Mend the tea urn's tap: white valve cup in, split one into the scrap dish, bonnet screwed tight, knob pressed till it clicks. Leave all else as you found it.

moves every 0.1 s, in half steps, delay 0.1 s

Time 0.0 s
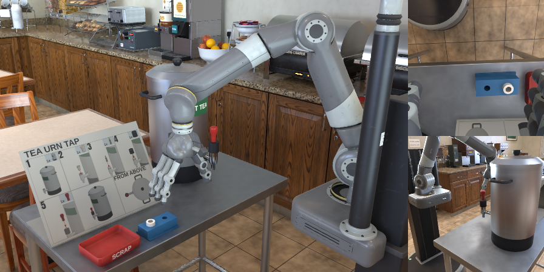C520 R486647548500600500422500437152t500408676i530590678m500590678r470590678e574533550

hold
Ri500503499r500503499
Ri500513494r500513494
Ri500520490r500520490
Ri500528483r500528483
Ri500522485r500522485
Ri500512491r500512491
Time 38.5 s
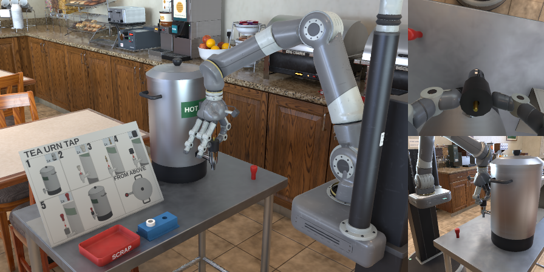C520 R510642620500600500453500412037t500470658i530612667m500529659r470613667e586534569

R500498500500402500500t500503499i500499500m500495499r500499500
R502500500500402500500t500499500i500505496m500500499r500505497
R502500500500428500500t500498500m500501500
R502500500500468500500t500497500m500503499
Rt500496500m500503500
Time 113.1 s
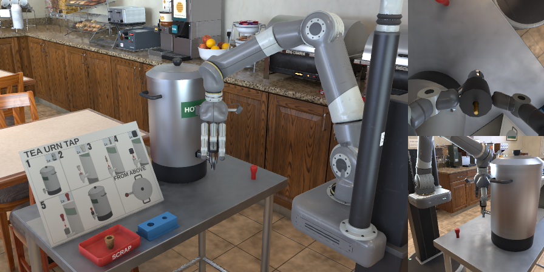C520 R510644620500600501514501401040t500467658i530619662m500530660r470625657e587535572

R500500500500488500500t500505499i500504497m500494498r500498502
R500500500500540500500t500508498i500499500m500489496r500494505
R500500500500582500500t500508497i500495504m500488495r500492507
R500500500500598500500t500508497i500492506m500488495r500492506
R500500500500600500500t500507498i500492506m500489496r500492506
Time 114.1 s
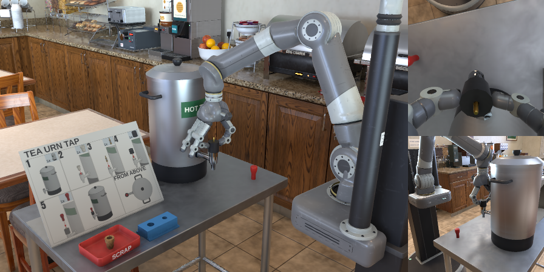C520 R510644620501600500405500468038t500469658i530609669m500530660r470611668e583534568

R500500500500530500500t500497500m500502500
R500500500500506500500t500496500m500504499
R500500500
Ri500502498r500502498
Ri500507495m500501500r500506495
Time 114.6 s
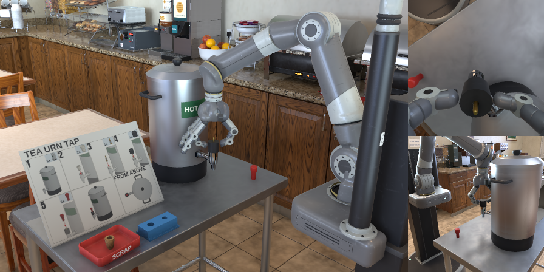C520 R510644620501600500402500482046t500464658i530613666m500534660r470615665e583534568

R500500500500474500500i500509493r500508494
R500500500500432500500i500508493r500507494
R502500500500408500500i500504496r500505496
R502500500500400500500i500505496
R500500500500400500500i500503497
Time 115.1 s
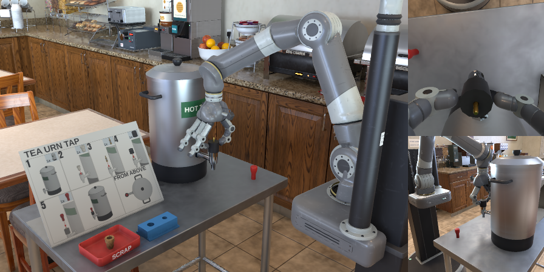C520 R511644620501600500431500428047t500464658i530619662m500534660r470624657e585534569

R500500500500402500500i500503497
R500500502500402500500t500504500i500504496m500495500
R500500500500400500500
R500500500500414500500
R500500500500452500500m500499500
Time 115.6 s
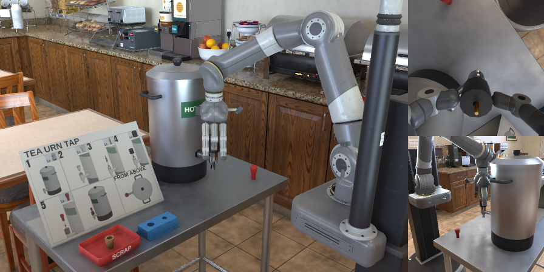C520 R510644620500600501516501401040t500467658i530619662m500530660r470624657e587535572

R500500500500498500500t500504499i500504497m500495498r500498501
R500500500500550500500t500507498i500499500m500490496r500495504
R500500500500586500500t500509497i500495504m500486495r500493506
R500500500500600500500i500492506m500488495r500492506
R500500500500600500500i500492506m500488496r500492506
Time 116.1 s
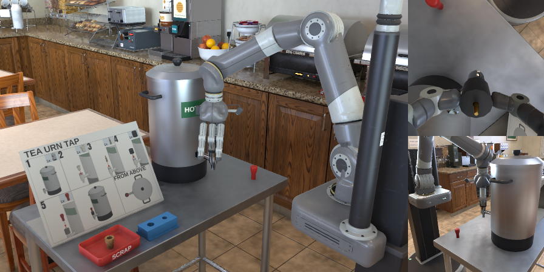C520 R510644620501600500468501405036t500469657i530616664m500529659r470618663e586535571

R500500500500600500500i500492506m500489496r500492506
R500500500500600500500t500506498m500491497r500495504
R500500500500598500500t500502499i500501500m500497499r500500499
R500500502500596500500t500499500i500504497m500501500r500504497
R500500502500564500500t500498500m500502500
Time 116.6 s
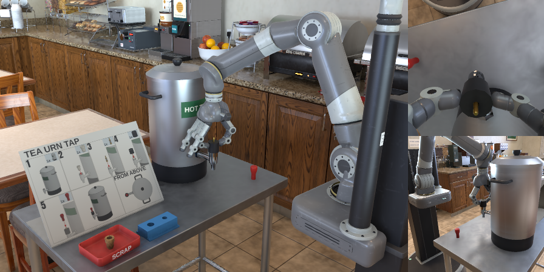C520 R510644620501600500404500471038t500469657i530611668m500530659r470612667e583534568

Rt500496501m500502500
R500500500500470500500t500496500i500502498m500503500
R500500498500424500500
R500500500500404500500i500508494m500502500r500503497
R500500500500400500500r500506495
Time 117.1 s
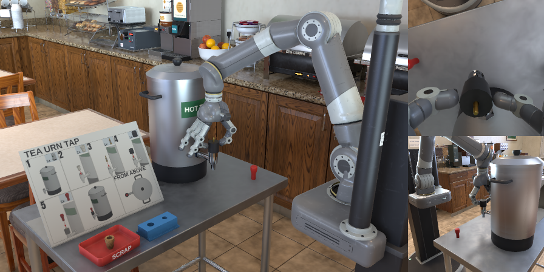C520 R510644620501600500421501439045t500465657i530609670m500533660r470616664e584534569

R500500500500400500500t500499500r500507494
R500500500500402500500m500501500r500506495
R500500500500402500500t500503500i500510492m500496500r500505496
R500500500500402500500
R500500500500420500500m500496500r500501499
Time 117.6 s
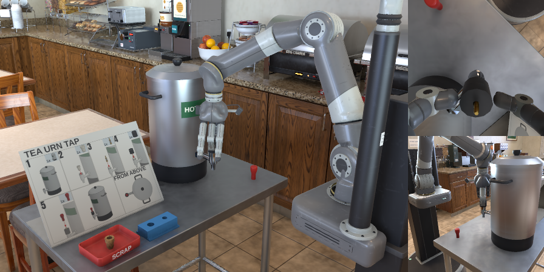C520 R510644620500600501504501400042t500466657i530621661m500531660r470625657e587535572

R500500500500460500500m500499500
R500500500500510500500t500505499i500501499m500495498r500497503
R500500500500560500500t500508498i500496503m500489496r500493506
R500500500500590500500t500509497i500492506m500486495
R500500500500600500500i500492507m500488495r500492506
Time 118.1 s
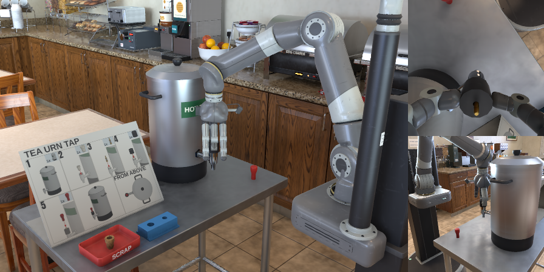C520 R510644620500600500483501401036t500469657i530616665m500528659r470619662e586535571

R500500500500600500500i500495504m500489496r500492506
R500498500500600500500t500507498i500497502m500490497r500492506
R502500500500600500500t500505499i500498501m500493498r500496503
R502500500500602500500t500502499i500501500m500497499r500502498
R500500500500594500500t500499500m500501500r500505496
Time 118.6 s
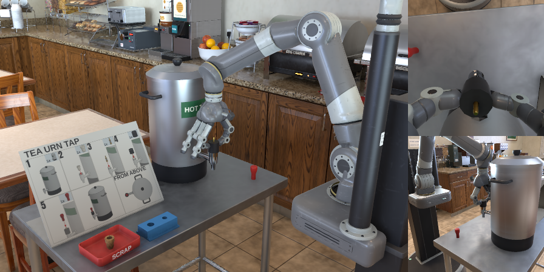C520 R510644620501600500410501457037t500469658i530610669m500529659r470611668e584534568

R500500500500558500500t500498500m500501500
R500500500500512500500t500496500m500503499
R500500500500460500500
R500500500500420500500t500504500i500514488m500497500r500509492
R502500500500404500500t500506500m500496501
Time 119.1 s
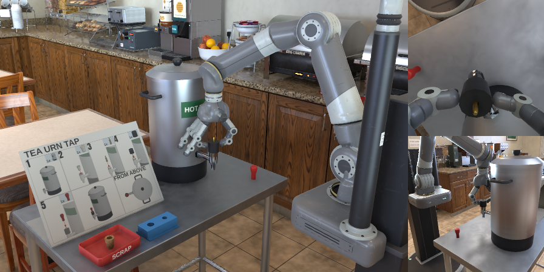C520 R510644620501600500412501452042t500466658i530612667m500532659r470617663e584534569

R500500500500402500500
R500500500500434500500t500501500m500499500r500503498
R500500500500476500500t500505498i500504497m500490496r500499501
Rt500510495i500499500m500483492r500495504
Rt500512495i500495504m500480491r500493506
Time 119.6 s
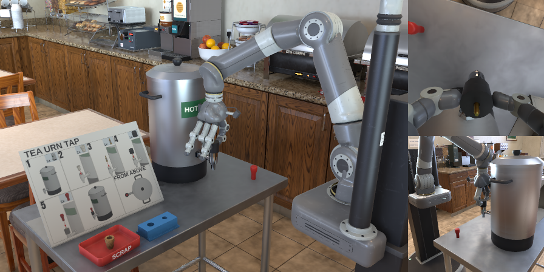C520 R511644620501600500445501417037t500469658i530620662m500529660r470622659e585534570

R498498500500502500500i500492506m500482492r500492506
R498498500500534500500t500508497i500492506m500487495r500492506
R498498500500574500500t500507497i500493505m500489496r500493505
R498498500500568500500t500503499i500500499m500495499r500500501
R500498500500532500500t500499500i500505496m500501500r500505496
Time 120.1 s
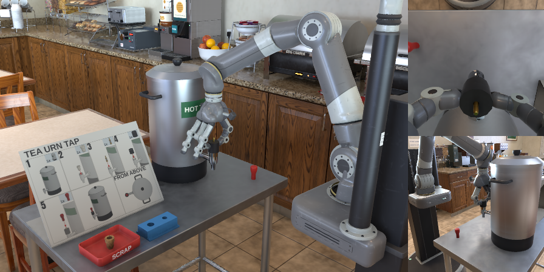C520 R510644620501600500418501443036t500470658i530610669m500528659r470613666e584534569

R502500500500510500500t500498500i500506496m500502500r500505496
Rt500497500m500503500
Rt500496501m500503500
Rt500496501m500503500
Rt500497500i500502499r500502499
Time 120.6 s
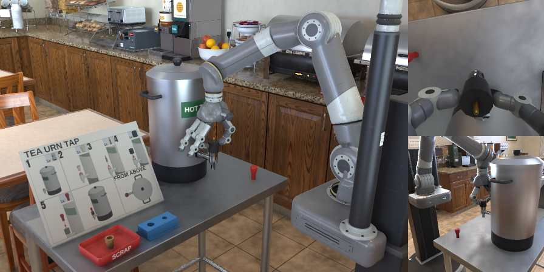C520 R510644620501600500416500447044t500466658i530616665m500533660r470618662e584534569

Ri500505496r500504497
R500498500i500505495m500501500r500505496
R500482500i500505496
R500462500i500506495m500499501r500503497
R502448498500498500500m500499500r500502499
R504446497498496500500t500503499i500502498m500493498r500498502
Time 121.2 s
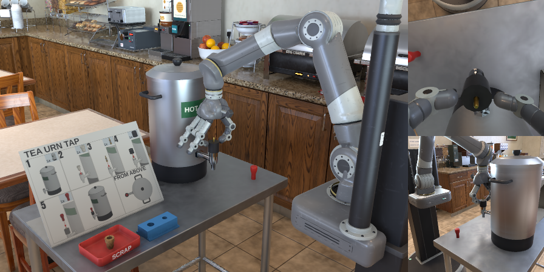C520 R510639620500600500416500446047t500464658i530622660m500534660r470623658e586533567

R523454494498490500500t500503500i500502498m500497500r500501500
R549464492498484502500t500503499i500499500m500495498r500498501
R573486490498478502500t500502500i500502498m500501501r500502499
R590514493498472502500
R590542504496472501500
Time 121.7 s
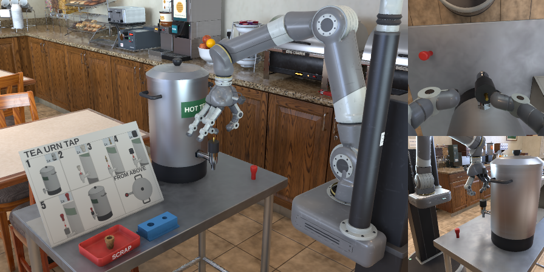C520 R523630618498600499425498434039t500467658i530624658m500529659r470623658e596528557

R582558517496474501500
R570568531498478500500
R562572543498480500500
R551572554498482500500
R545574562498484502500
